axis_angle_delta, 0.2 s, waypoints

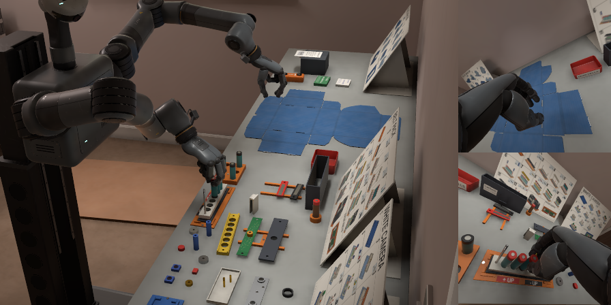R 463 24 924, 5 4 -100, 95 -30 4, 8, tips 16 34 123, 25 62 125, 6 57 124, -14 43 56. L 523 455 1023, 1 0 -100, -89 -46 -1, 24, tips 17 -27 124, 25 -67 125, 6 -67 124, -13 -40 67. Base. Camera 983 -1344 1789, -29 83 -47, 95 31 -3

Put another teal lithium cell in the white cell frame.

right position: 0.0 0.0 -0.8; gripper: 0.0; thumb: 0.2 1.4 -0.4; index: -0.1 -1.0 -0.3; middle: 0.0 -0.3 -0.1; ring: 0.0 -0.1 0.0
left position: 0.0 0.0 0.0; gripper: 2.4; thumb: 0.0 0.0 0.0; index: 0.0 0.0 0.0; middle: 0.0 0.0 0.0; ring: 0.0 0.0 0.0
base: 0.0 0.0 0.0
